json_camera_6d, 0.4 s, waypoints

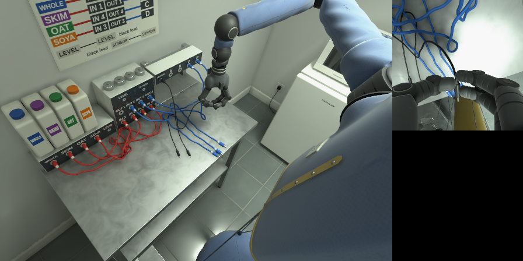R 81 -117 1062, -7 72 69, 94 -18 29, 2, tips 0 -14 158, 15 6 160, -15 14 160. Base. Camera 898, 10 -63 -77
{"arm": {"position": [0.081, -0.117, 1.062], "rotation": [-0.332, -0.670, 0.664, 0.941, -0.183, 0.286], "gripper": 0.002, "thumb": [0.000, -0.014, 0.158], "index": [0.015, 0.006, 0.160], "middle": [-0.015, 0.014, 0.160]}, "base": [0.000, 0.000, 0.000]}

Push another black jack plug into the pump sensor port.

{"arm": {"position": [0.036, -0.150, 1.018], "rotation": [0.236, -0.620, 0.748, 0.961, 0.265, -0.083], "gripper": 0.000, "thumb": [0.000, -0.010, 0.155], "index": [0.015, 0.001, 0.157], "middle": [-0.015, 0.009, 0.158]}, "base": [0.000, 0.000, 0.000]}
